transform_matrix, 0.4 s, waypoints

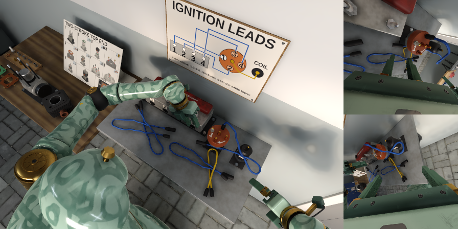R 433 -338 210, 42 48 -77, -4 -84 -55, 110. L 554 5 151, 4 -48 -88, 8 -87 48, 32. Base. Camera 160 -168 948, 41 29 -86, 56 -83 -1
right matrix: 0.908 -0.045 0.416 0.433 -0.262 -0.836 0.482 -0.338 0.326 -0.546 -0.771 0.210; gripper: 0.110
left matrix: 0.996 0.079 0.039 0.554 0.089 -0.873 -0.480 0.005 -0.004 0.482 -0.876 0.151; gripper: 0.032
base: 0.000 0.000 0.000

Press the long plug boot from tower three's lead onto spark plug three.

right matrix: 0.908 -0.044 0.416 0.433 -0.261 -0.836 0.482 -0.338 0.327 -0.547 -0.771 0.210
left matrix: 0.903 -0.429 0.012 0.553 -0.388 -0.829 -0.402 -0.010 0.182 0.359 -0.916 0.146
base: 0.000 0.000 0.001
